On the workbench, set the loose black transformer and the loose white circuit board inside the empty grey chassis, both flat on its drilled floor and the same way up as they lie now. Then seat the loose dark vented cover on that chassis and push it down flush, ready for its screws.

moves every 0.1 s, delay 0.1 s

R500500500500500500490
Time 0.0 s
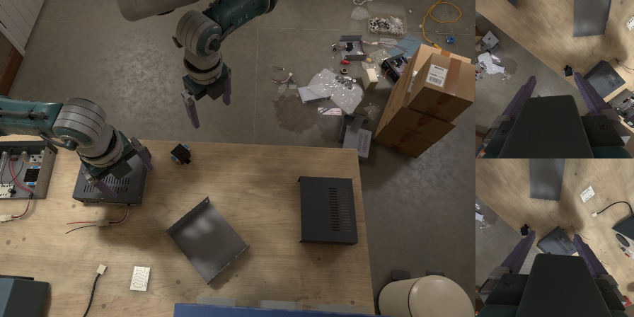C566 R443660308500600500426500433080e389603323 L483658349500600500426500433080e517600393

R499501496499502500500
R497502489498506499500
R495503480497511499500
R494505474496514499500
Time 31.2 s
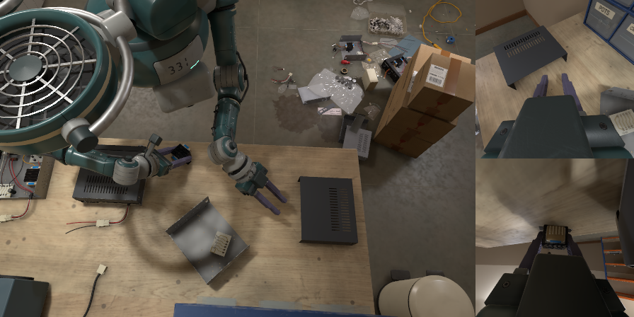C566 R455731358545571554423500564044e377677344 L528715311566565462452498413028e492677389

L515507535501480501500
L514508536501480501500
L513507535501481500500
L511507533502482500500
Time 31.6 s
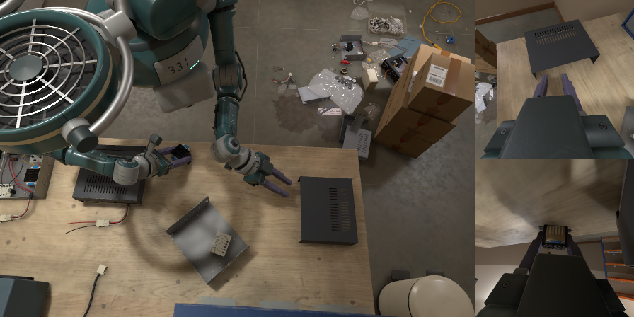C566 R455731358545571554423500564044e377677344 L534718325572567482477498403028e491679391

L509506526501486500500
L506504518501490500500
L503502510
hold
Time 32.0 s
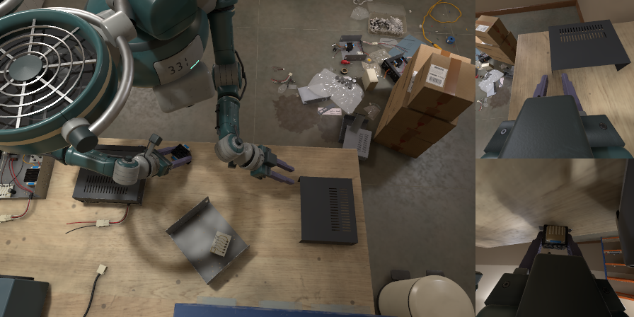C566 R455731358545571554423500564044e377677344 L538720335574567496495500400028e491680393

L500500501500499500500
hold
hold
R500486499
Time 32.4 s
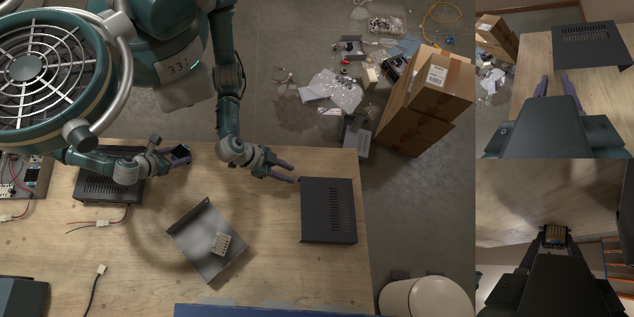C566 R455731358545571554423500564044e377677344 L538720335574567497496500400028e491680393

R501473497
R507466487 L500500499
R516468474501501500500e513503481
R524474461501502499500
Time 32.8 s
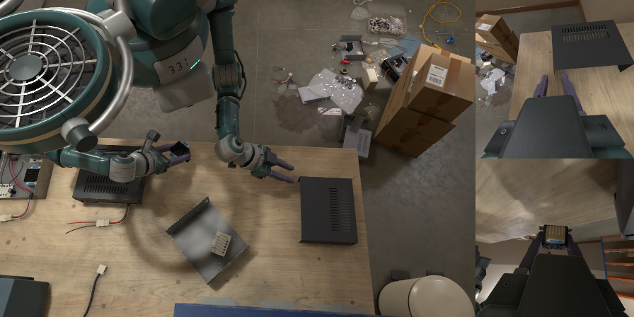C566 R456721355545571554423500564044e376675341 L538720335574567497496500400028e491680393

R528482454500503499500
R528486451500503500500
R526487450500503500500
R523488448500503500500
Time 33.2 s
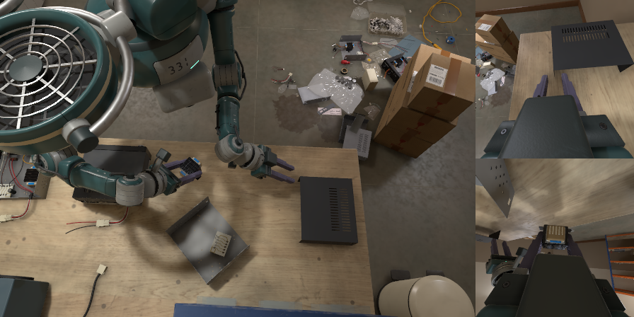C566 R468713334547571553426499567044e391677327 L538720335574567497496500400028e491680393

R521489446499504499500
R518490444499504499500
R512492444499505500500
R503496445499505500500
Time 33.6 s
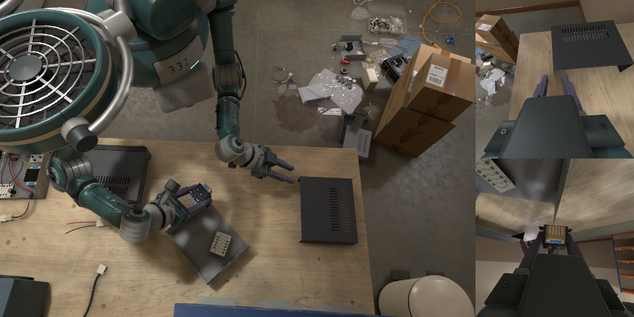C566 R475710315550570551428500570044e400674319 L538720335574567497496500400028e491680393

R493500449499505500500
R487503460499505500500
R486504472499504500500
R490504486
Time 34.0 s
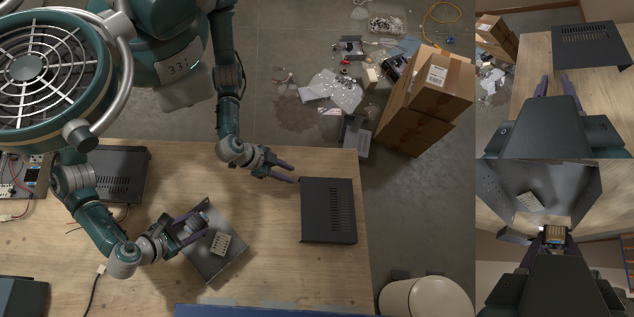C566 R473710297553570548433500574044e407668312 L538720335574567497496500400028e491680393

R496501494
hold
hold
hold
R499510500e504505504
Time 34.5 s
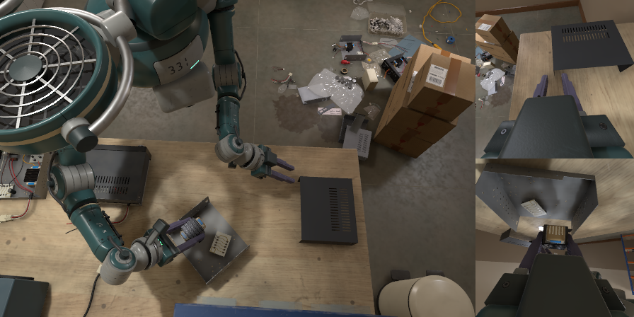C566 R471711294553571547434500575044e406667311 L538720335574567497496500400028e491680392

R499521500
R500531501
R500532499
R500528499
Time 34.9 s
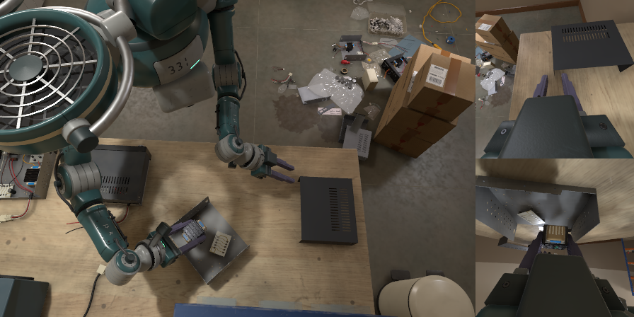C566 R471720295553570547434500575044e409669313 L538720335574567497496500400028e491680392

R500522499
R500517499
R500513499500501500512
R500508499
